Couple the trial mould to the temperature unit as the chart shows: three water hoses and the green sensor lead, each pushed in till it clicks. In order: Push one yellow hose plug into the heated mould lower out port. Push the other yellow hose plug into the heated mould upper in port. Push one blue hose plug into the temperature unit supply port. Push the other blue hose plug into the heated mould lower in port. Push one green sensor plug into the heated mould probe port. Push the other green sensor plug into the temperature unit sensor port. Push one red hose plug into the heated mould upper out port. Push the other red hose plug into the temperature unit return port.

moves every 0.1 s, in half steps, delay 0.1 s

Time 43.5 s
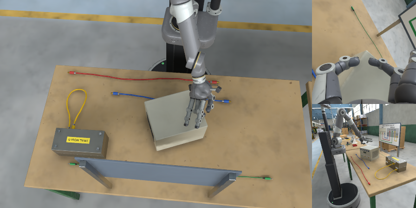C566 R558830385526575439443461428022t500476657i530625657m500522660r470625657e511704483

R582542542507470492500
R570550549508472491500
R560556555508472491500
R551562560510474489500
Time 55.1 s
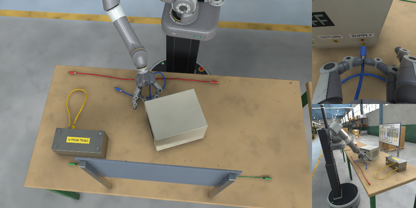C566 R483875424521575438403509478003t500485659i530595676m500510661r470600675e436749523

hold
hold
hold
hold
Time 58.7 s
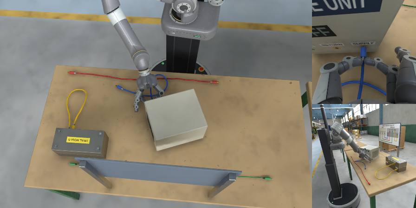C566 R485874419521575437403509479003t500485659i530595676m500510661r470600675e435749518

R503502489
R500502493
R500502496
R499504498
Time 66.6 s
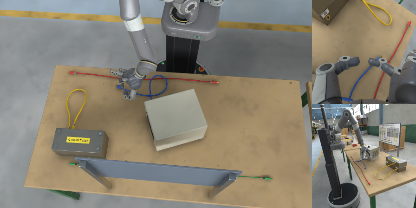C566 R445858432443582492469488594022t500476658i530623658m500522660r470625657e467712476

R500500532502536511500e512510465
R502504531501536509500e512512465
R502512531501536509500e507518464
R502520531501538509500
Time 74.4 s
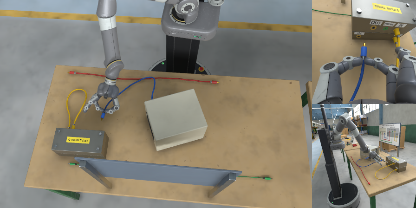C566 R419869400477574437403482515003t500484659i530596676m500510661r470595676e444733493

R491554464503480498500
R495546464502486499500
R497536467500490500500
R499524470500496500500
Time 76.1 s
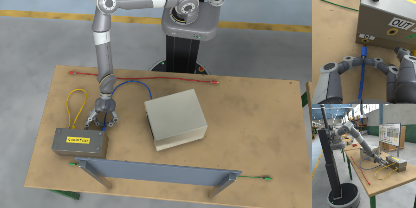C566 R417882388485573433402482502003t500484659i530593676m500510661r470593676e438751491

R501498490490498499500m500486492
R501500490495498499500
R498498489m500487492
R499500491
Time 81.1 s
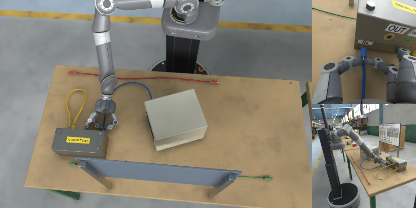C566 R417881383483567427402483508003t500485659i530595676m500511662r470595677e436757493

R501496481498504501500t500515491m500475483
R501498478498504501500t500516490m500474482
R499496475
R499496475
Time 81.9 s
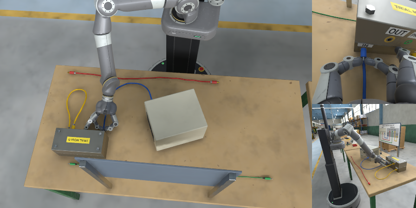C566 R417881382480566427402483511003t500485658i530595676m500511662r470595677e437756490

R500500496
R500502500
R498502501
R499502503
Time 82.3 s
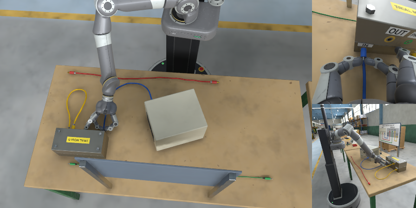C566 R417881382480566427402482510003t500485659i530595676m500511662r470595677e436756491

R499500503500502500500t500514491m500476484r500499500
Rt500512493i500498501m500480487r500498500
Ri500499500r500499500
Rt500513492m500478485
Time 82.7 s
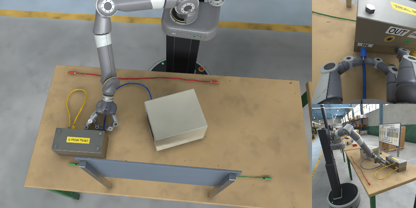C566 R417881382480566427402482511003t500485659i530593677m500510662r470593677e436756491

R498500501t500515491m500476484r500501500
Rt500515490i500501500m500476483r500501499
Rt500510493i500509496m500483488r500509496
Rt500500497i500520489m500499495r500517491
Rt500492499m500510498r500523487
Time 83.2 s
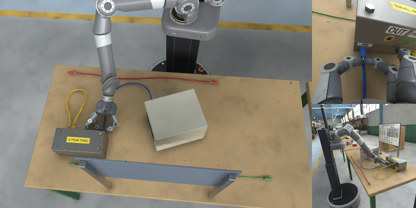C566 R417881382480566427402482511003t500484659i530603672m500510661r470602673e436756491

Rt500491500i500519487m500512499r500519487
Rt500492500i500514489m500512501r500514489
R502500499t500496500i500510492m500505500r500508493
R503500498t500499500m500501500
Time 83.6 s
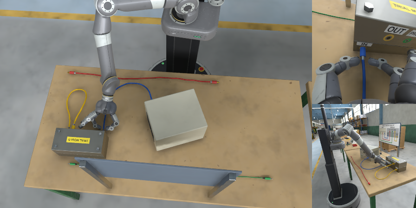C566 R417881383480566427402482511023t500476658i530623659m500522660r470623658e436756491

hold
R501496502
R500492504
R503484510
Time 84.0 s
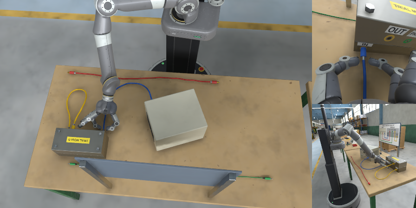C566 R417881383480566427402482511023t500476658i530625657m500522660r470624657e437755491

R506474515
R510462517502498499500
R515450517
R527442510503496501500
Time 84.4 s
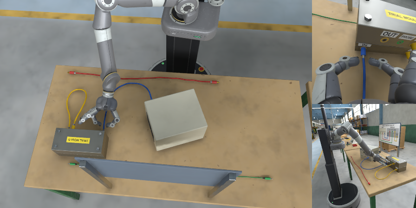C566 R419872386480566428402483511023t500476658i530625657m500522660r470624657e438747495

R539436500504494500500
R552432486506492499500
R562430475508490498500
R570432466509488499500
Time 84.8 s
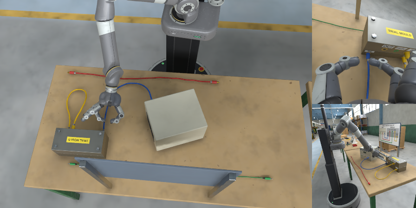C566 R430858384485569429402483504023t500476658i530625657m500522660r470624657e446730492

R577434462509488499500
R582436462509488499500
R583440463509488499500
R584444465509486499500
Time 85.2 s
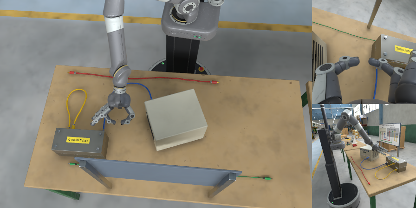C566 R448844376491573433402483495023t500476658i530625657m500522660r470624657e460715483

R587446466509486499500
R588450465506486499500
R593454464506486499500
R595460468506486499500
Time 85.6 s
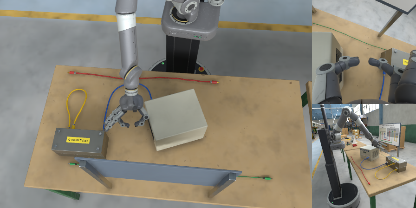C566 R468833369498577436403484484023t500476658i530625657m500522660r470624657e474705477

R597464471506484499500
R597468476506484499500
R598470478505484497500
R601476478504484495500
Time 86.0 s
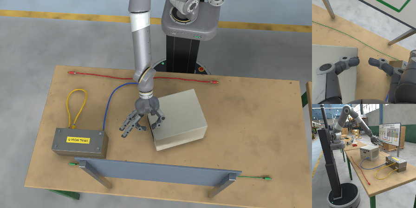C566 R489826363506580440405486472023t500476658i530625657m500522660r470624657e485700473

R602478480504482495500
R604480484504482495500
R605480485502482496500
R606482487502482496500
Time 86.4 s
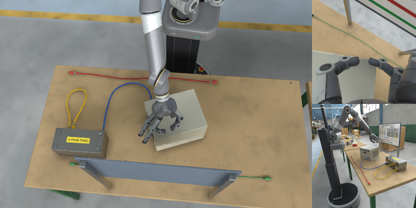C566 R512821359516581444409490459023t500476658i530625657m500522660r470624657e492698470

R605484490501482495500
R605484490500482493500
R605484490499482494500e508508482
R603484491499482494500
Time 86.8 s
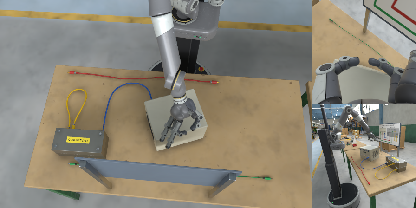C566 R536818357527580447415493447023t500476658i530625657m500522660r470624657e497698466

R604484492499480494500
R604484492499480494500
R604486495498482492500
R606486496498482492500
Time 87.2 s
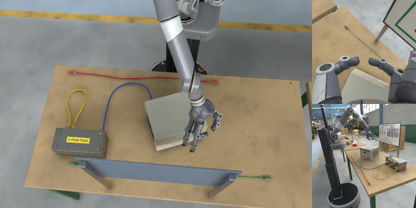C566 R560814355538578451423497436023t500476658i530625657m500522660r470624657e500700461

R605486497498480492500
R607488500498480492500
R605488501498482492500
R605488501496482493500
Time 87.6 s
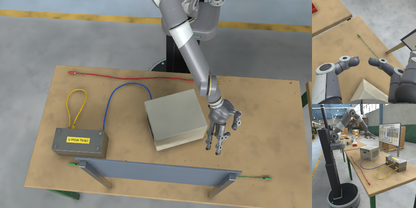C566 R583811355549575456433499425023t500476658i530625657m500522660r470624657e504704454

R605490501496482493500
R605490501496482493500
R604490504495482491500
R602488505495482491500
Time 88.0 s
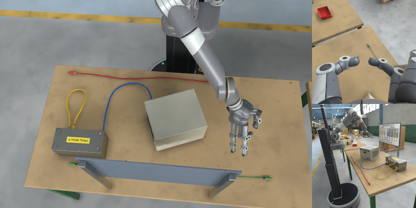C566 R607809355558572461445500417023t500476658i530625657m500522660r470624657e511710446

R597490504496484493500
R583492503496486493500
R565494504497488495500
R543494503498492497500
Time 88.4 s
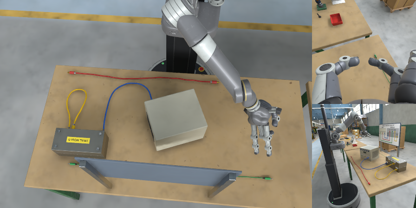C566 R626807356565568467454500411023t500476658i530625657m500522660r470624657e517715440

R527496503498496497500e504516486
R513498502
R503500501
hold
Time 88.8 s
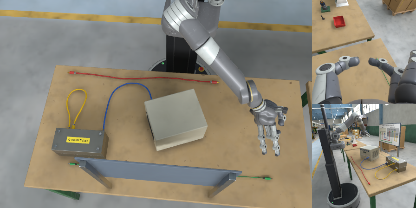C566 R630807356567567467456500410023t500476658i530625657m500522660r470624657e518717438

hold
hold
hold
R500500500500498500500 B504500499
B517500500
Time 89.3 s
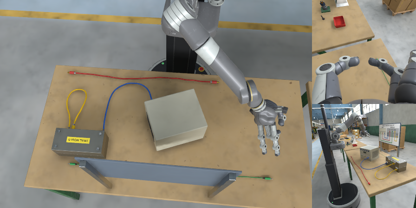C566 R630807356567567467456500410023t500476658i530625657m500522660r470624657e517717438

B532500501
B543500501
B545500501
B538500501
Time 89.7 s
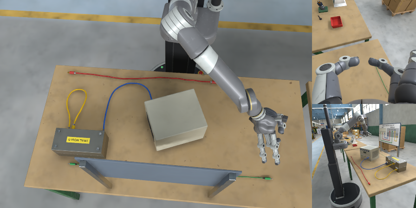C566 R627807341567567468457500410023t500476658i530625657m500522660r470624657e514718421

B523500501
R501496506
hold
hold
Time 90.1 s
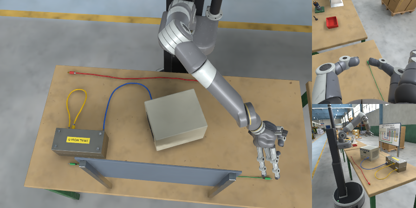C566 R626807334567567468457500410023t500476658i530625657m500522660r470624657e513718415

hold
hold
hold
hold
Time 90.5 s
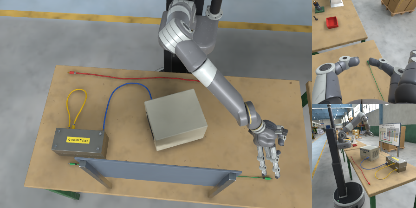C566 R626807334567567468457500410023t500476658i530625657m500522660r470624657e513718415

R500508496501498502500
R501520490
R503534482500494504500
R504548475500490507500
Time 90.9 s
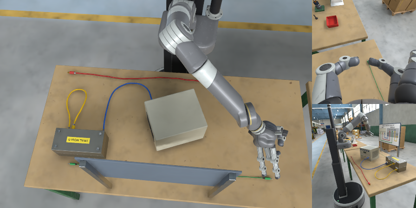C566 R626810332567568469458500409023t500476658i530625657m500522660r470624657e515721413

R503566468500488507500
R502580464500488507500
R501588465500486507500
R498592469497484506500
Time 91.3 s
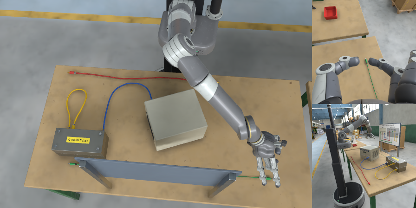C566 R627825326565572476468498405023t500476658i530625657m500522660r470624657e518736404

R496594472493484504500
R494594473493486504500
R492594479493486504500
R494596485492488502500
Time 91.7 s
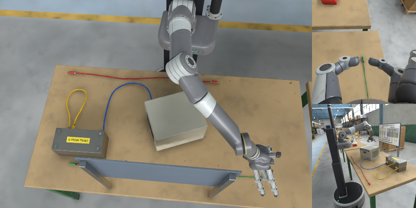C566 R626846319565573482480493402023t500476658i530625657m500522660r470624657e521755398

R494596490492490502500
R495590491492492502500
R499580494494494501500
R502570496
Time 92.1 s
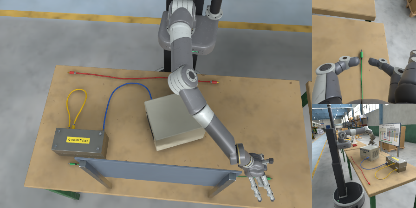C566 R625867317566574483488488401023t500476658i530625657m500522660r470624657e523772395

R506556499498498501500
R508540498e513538502
R508524498e508526502
R506514499
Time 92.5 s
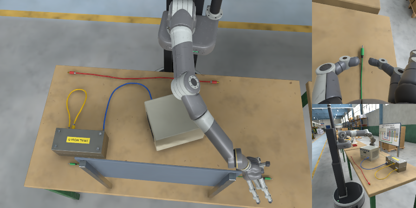C566 R626878317566574484490487401023t500476658i530625657m500522660r470624657e526781395

R503508501
hold
hold
hold
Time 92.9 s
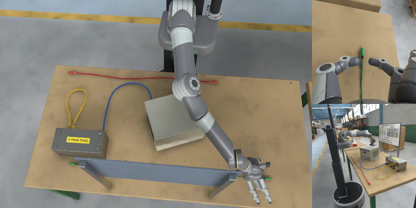C566 R627880317565574484490487401023t500476658i530625657m500522660r470624657e526782396

hold
R503502498
R508506498
R515514498500498500500
R520520498500496500500
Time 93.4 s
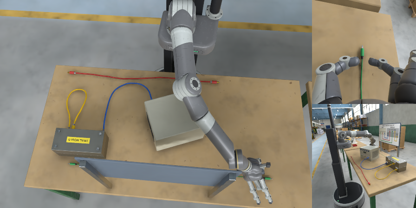C566 R628881316565574484490487401023t500476658i530625657m500522660r470624657e529784396

R520522498
R515520498500498500500
R509516499
R503514501
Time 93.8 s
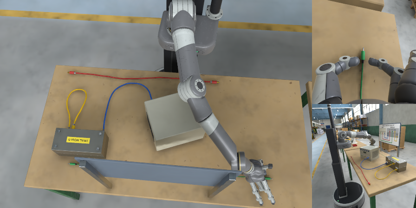C566 R632885316566574486493487401023t500476658i530625657m500522660r470624657e534790397

R500510500
R500504500
R500502500
Rt500505500m500496500
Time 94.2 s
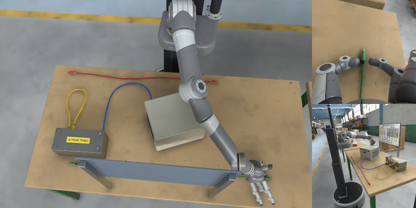C566 R632887316566574485493487401023t500476658i530625657m500522660r470624657e535791397

Rm500495500
Rt500505500m500495500
Rt500503500m500495500
Rt500503500m500495500
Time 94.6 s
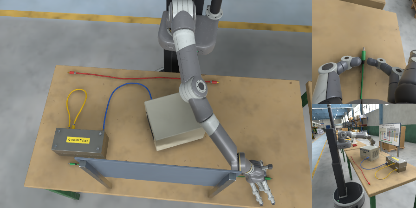C566 R632887316566574485493487401012t500481658i530625657m500516660r470624657e535791397

Rt500503500m500495500
Rt500503500m500495500
Rt500504500m500495500
Rt500501500m500498500
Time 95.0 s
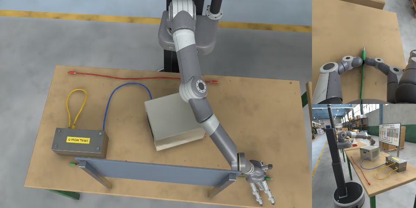C566 R632887316566574485492487401005t500484658i530625657m500512661r470624657e535791397

Rt500504497i500497502m500492495r500497502
Rt500509494i500493506m500483489r500493506
Rt500510493i500492506m500482488r500492506
Rt500507496i500492506m500488493r500492506
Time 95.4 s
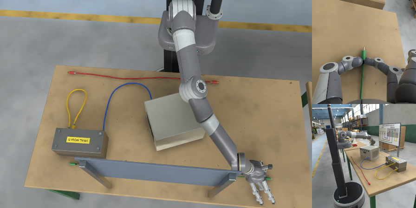C566 R632887316566574485493487401004t500484658i530619662m500511660r470619661e535791397

Ri500492506r500492506
Rt500508494i500492505m500486491r500492506
Rt500510494i500492505m500484490
Rt500511493i500492505m500482488r500492505
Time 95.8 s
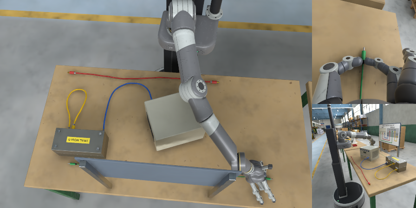C566 R632887316566574485492486401004t500484658i530609668m500511660r470616664e534791397

Rt500513491i500492505m500479485r500492505
R501500502t500514491i500492504m500478485r500492505
R501496502t500515490i500491504m500476484r500492505
R499488503i500493503r500492505
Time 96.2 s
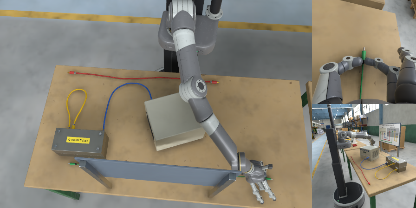C566 R632886316566574484492486401004t500484658i530599674m500511660r470613666e534790397

R499478503r500492505
R493464504503504498500r500492505
R484450509503508498500t500512493i500498501m500481488r500493504
R473438513502512496500t500510494i500498501m500485491r500492504
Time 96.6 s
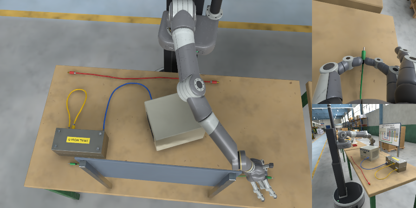C566 R631879317566574484489487401004t500484658i530595676m500511661r470603672e529782396

R465434520504514495500t500508495m500488493r500493504
R457430525507518496500r500494503
R450426529509524495500t500509495i500501500m500486492
R446426534509526495500t500511494m500484490
